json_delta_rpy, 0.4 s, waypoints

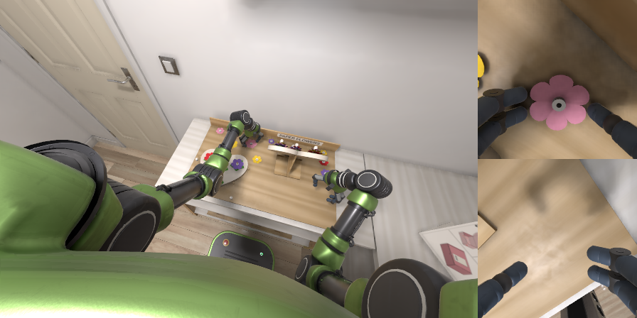R 439 -274 112, 0 0 -100, -57 -82 0, 62, tips 0 -40 139, 12 39 140, -12 39 140. L 680 109 21, 0 0 -100, 56 -83 0, 62, tips 0 40 139, 12 -39 140, -12 -39 140. Base. Camera 99 18 811, 49 14 -86, 28 -96 0

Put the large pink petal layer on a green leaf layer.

{"right": {"position": {"x": -0.1, "y": 0.1, "z": 0.0}, "thumb": {"thumb_x": 0.0, "thumb_y": 0.0, "thumb_z": 0.5}, "index": {"index_x": 0.0, "index_y": -0.5, "index_z": -0.3}, "middle": {"middle_x": 0.0, "middle_y": -0.1, "middle_z": 0.1}}, "left": {"position": {"x": 0.1, "y": -0.3, "z": -3.2}, "rotation": {"roll": 0.0, "pitch": -0.1, "yaw": 0.0}, "thumb": {"thumb_x": 0.0, "thumb_y": -0.1, "thumb_z": 0.1}, "index": {"index_x": 0.0, "index_y": 0.6, "index_z": 0.3}, "middle": {"middle_x": 0.0, "middle_y": 0.1, "middle_z": 0.1}}, "base": {"forward": 0.1, "left": 0.1, "turn_left": 0.0}}
